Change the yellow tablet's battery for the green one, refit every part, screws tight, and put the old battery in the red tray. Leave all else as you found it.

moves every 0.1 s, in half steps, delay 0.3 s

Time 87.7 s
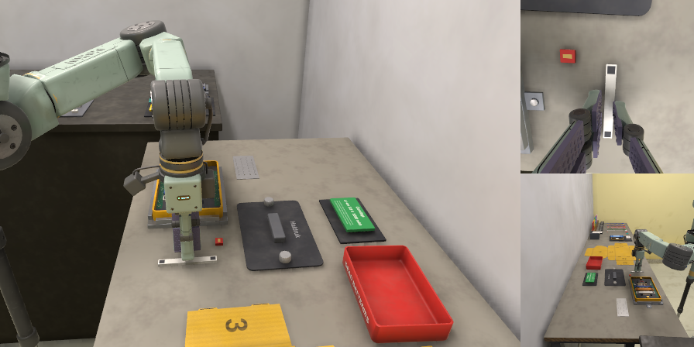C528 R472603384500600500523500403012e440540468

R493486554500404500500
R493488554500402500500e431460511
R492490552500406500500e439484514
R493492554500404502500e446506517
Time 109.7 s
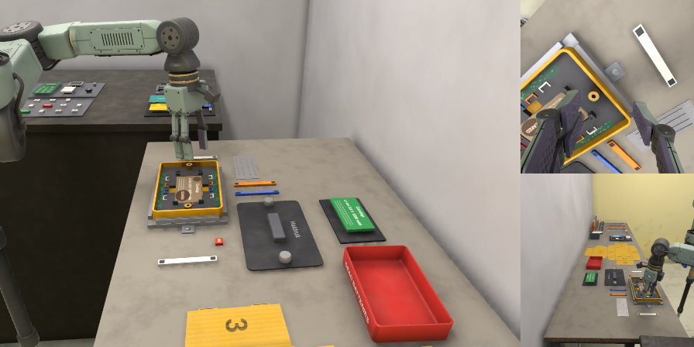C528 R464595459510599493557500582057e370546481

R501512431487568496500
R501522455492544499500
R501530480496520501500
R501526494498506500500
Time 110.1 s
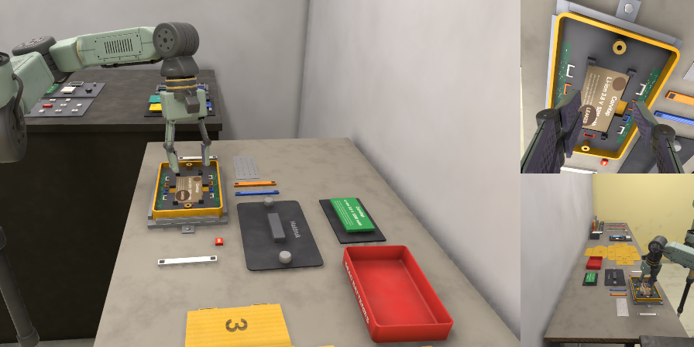C528 R464594441508598479594500535057e376555483

R500514498
R500506500
hold
hold
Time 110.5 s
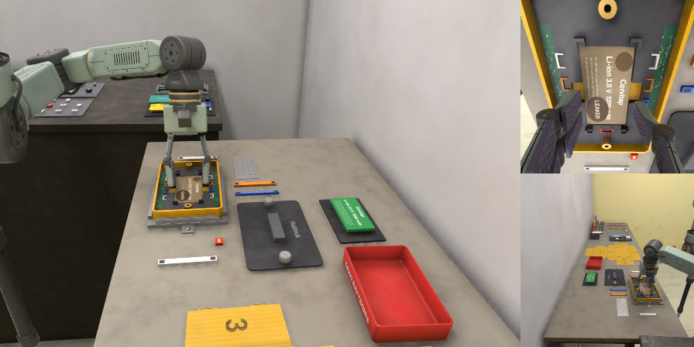C528 R464600435503597474599500514057e381560484

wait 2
R500502500
R498504500
R498506500
R500508500
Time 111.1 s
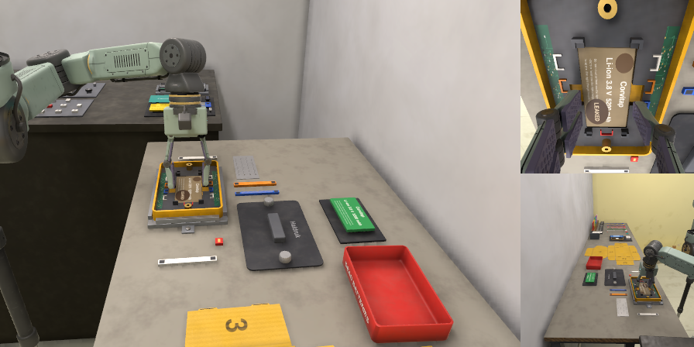C528 R464600435503597474599500515057e381561484

R500510500
R500510500
R500508500
R500506500
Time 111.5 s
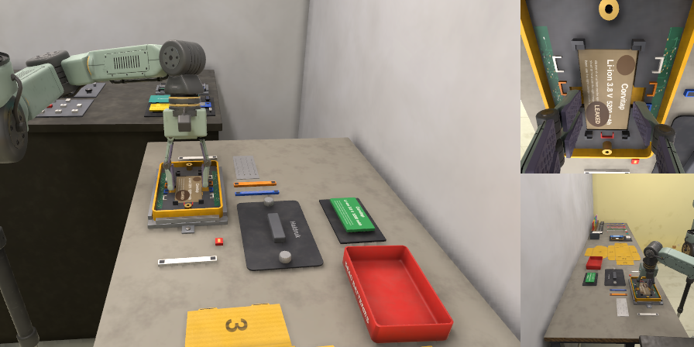C528 R464602435503597474599500515057e380561484

hold
hold
hold
R500500502500502500490
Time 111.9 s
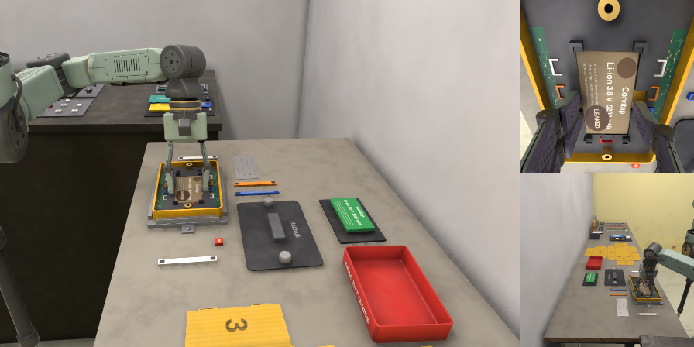C528 R464604435503597474599500515057e380562484

hold
hold
hold
hold
hold
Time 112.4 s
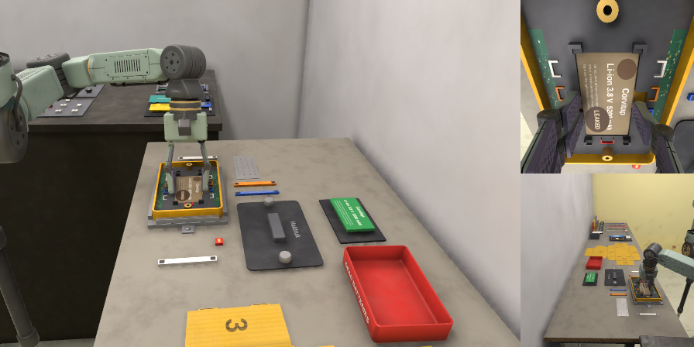C528 R464604435503597474599500514056e380562484

hold
hold
hold
hold
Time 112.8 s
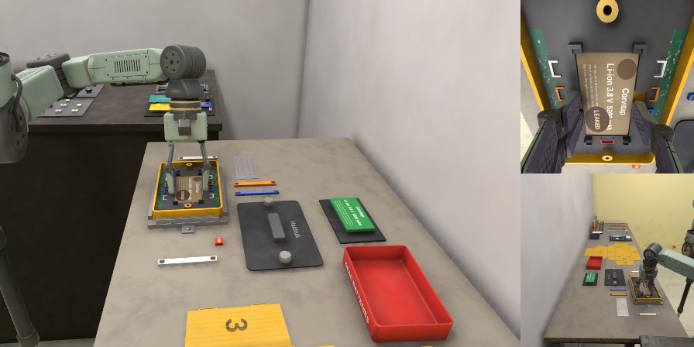C528 R464604435503597474599500514055e380562484

R500488500
R502472498
R509460492
R521458482
R546468462
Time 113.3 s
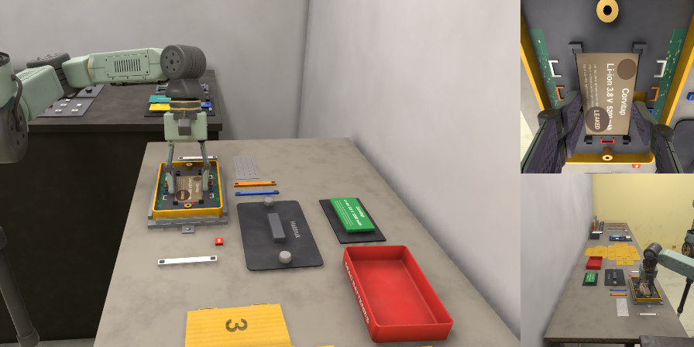C528 R464603435503597474599500514055e380562484

R574478441500502500500
R592486428
R597490425500502498500
R599494421
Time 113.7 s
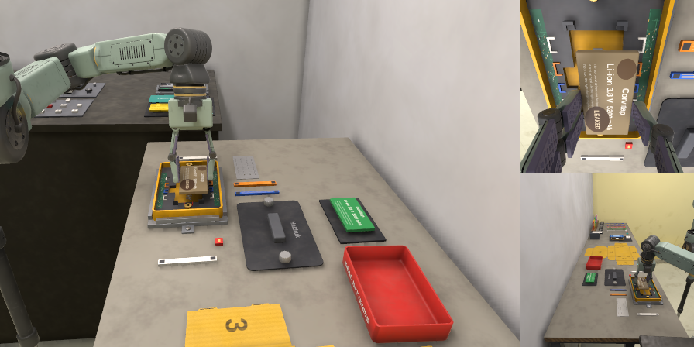C528 R469595431503597474599501514055e388556485

R597496421500502498500
R597496423
R599496421500502498500
R599498423
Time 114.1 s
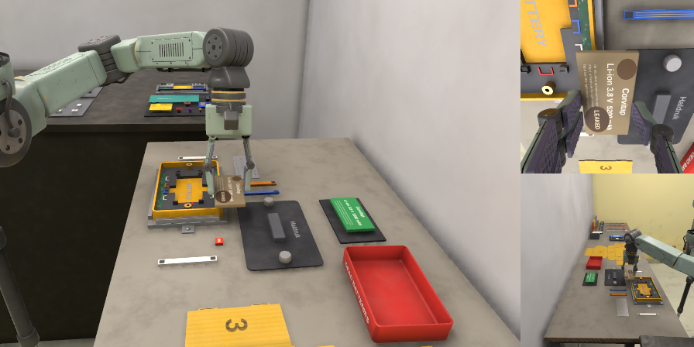C528 R490592415502597474599501512055e416551481

R601500423500502498500
R599500423
R599502421499502496500
R601504423499502496500
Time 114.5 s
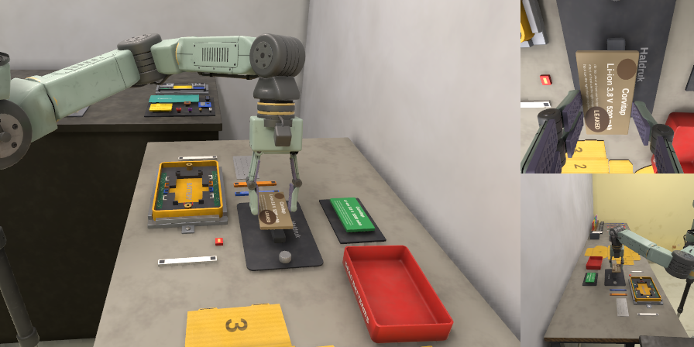C528 R511592398501597474599501510055e440547470

R597506425502502498500
R594508428502502498500
R586508433
R567512451
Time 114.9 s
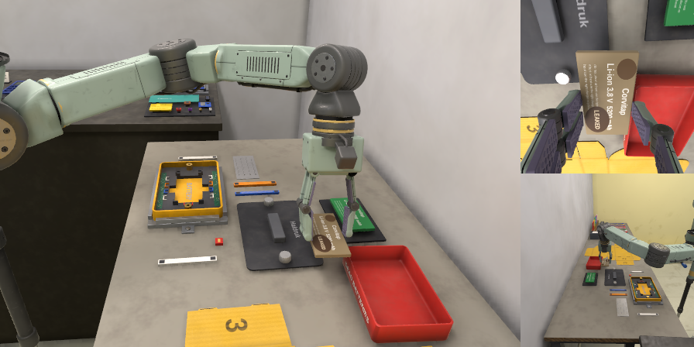C528 R532592381501597474600501508055e461547452

R544514469500500498500
R522514486
R508512497
R502506502
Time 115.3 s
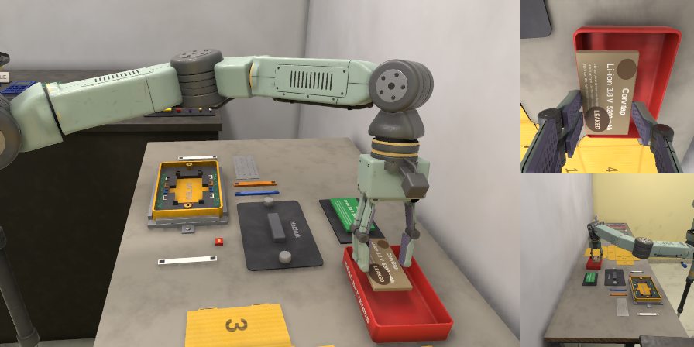C528 R549594367501597475600501507055e474547431

hold
hold
hold
R504504497
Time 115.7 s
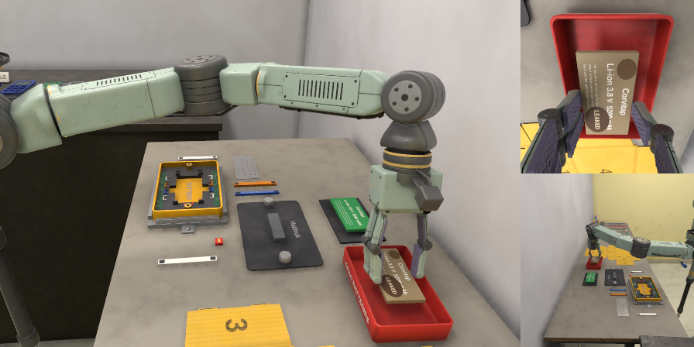C528 R552596365501597474600500507055e475548428

R507510495
R505522495
R502530498
R500530500
R498530502
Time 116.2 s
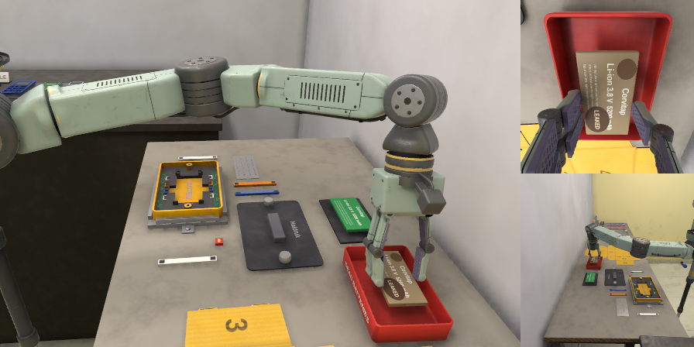C528 R553598364501597474600500507055e476549427

R500522500
R500514500
R500508500
R500506500500500500510
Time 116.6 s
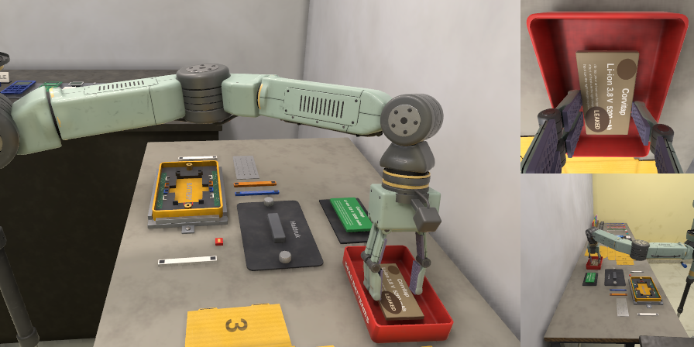C528 R553604364501597474600500507055e476552427

R500504500500500500509
hold
hold
hold
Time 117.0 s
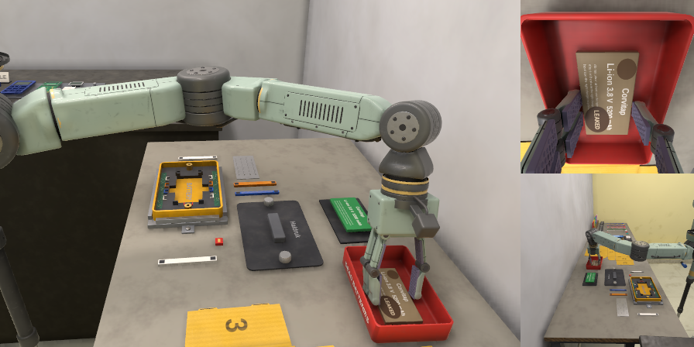C528 R553606364502597474600500507057e476553427

hold
R500486500
R500472500
R498454502
R500446510
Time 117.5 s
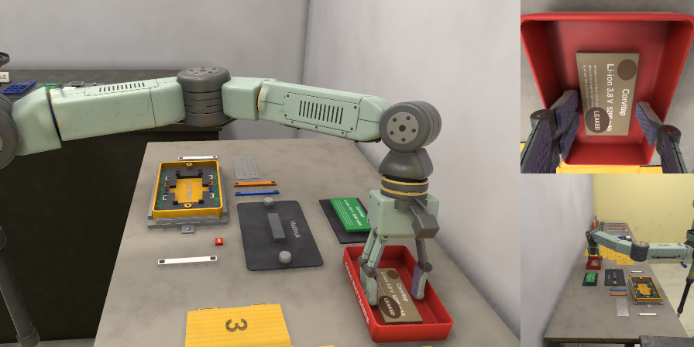C528 R553606364502597474600500507064e476553427

R499454541500498500500
R494474574
R490490601500496500500
R490498615500494500500
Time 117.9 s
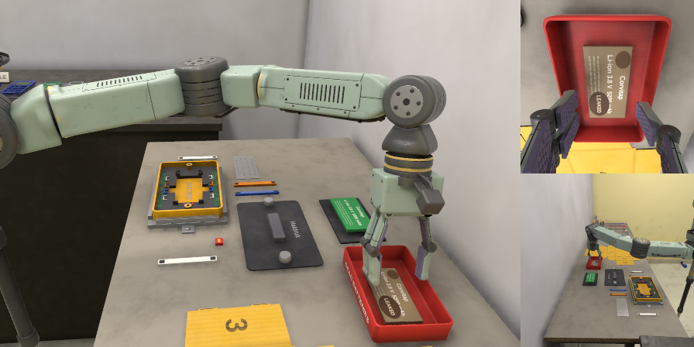C528 R553596366502597474600500507064e475549427

R490504623500494500500
R489510621500496500500
R490514613500496500500
R493518605500496500500
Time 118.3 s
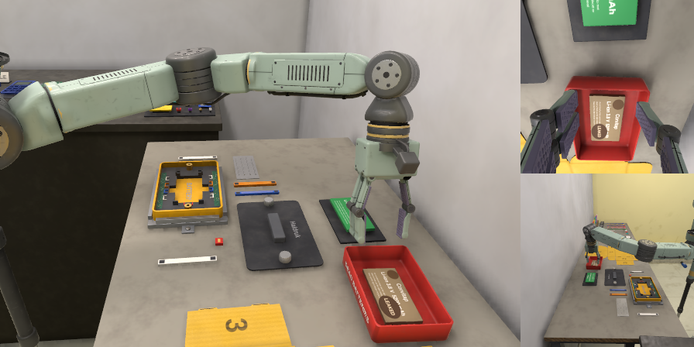C528 R551594388503597474599500511064e469548439

R494520578
R496520547500498502500
R497518521
R499512508
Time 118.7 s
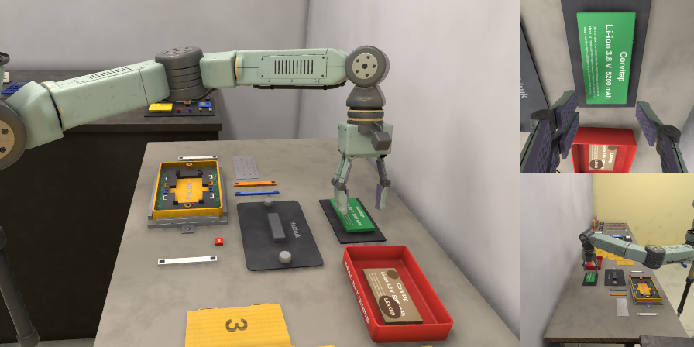C528 R549597412504596474599499514064e461550451

R500506500
hold
hold
hold
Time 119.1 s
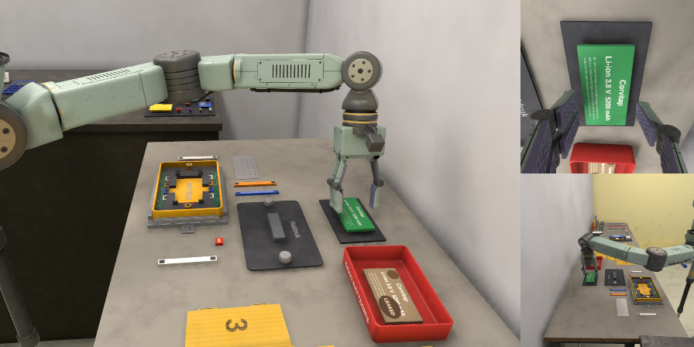C528 R549600416504596474599500514064e460552454

R500502500
R496504503
R496508503
R498510502
R500510500
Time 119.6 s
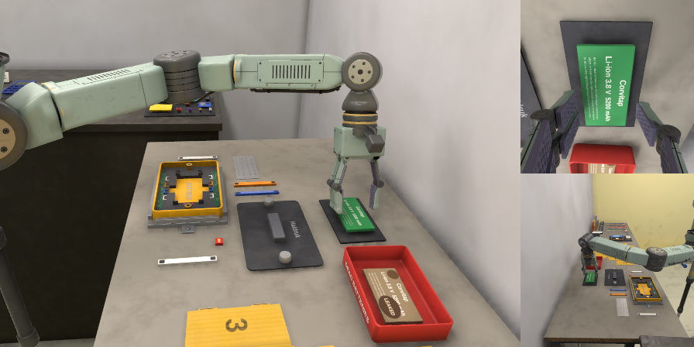C528 R549601416504597474599500514064e460552454

R500510500
R500510500
hold
hold
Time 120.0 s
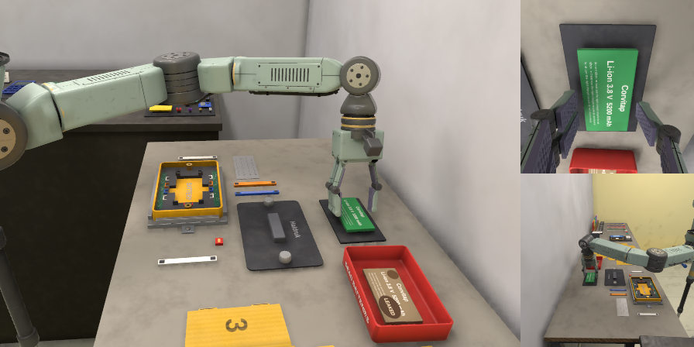C528 R549603417504597474599500514064e459553454

R500500500
hold
hold
R500500500500500500483
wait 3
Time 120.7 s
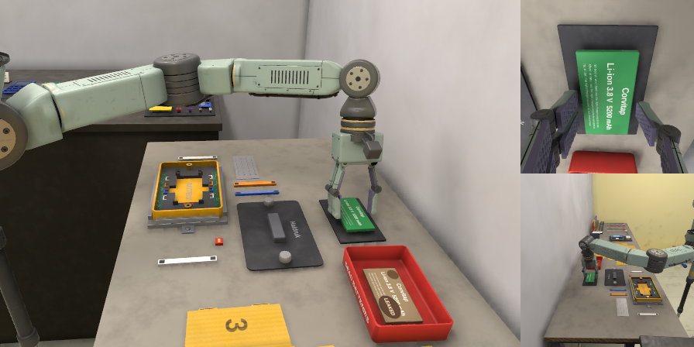C528 R549604417504597474599500514064e459553454

hold
hold
hold
hold
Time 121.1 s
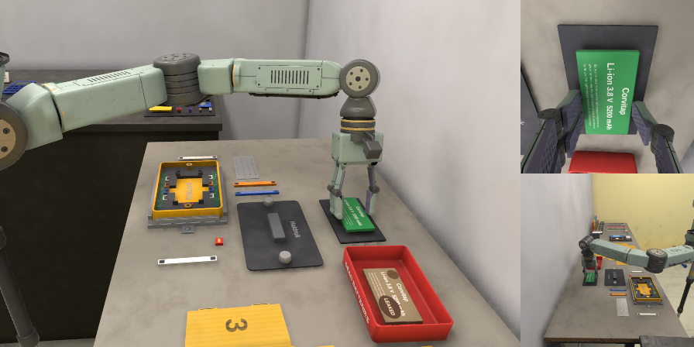C528 R549604417504597474599500514055e459553454

hold
hold
R496490501500500500490
R486478502
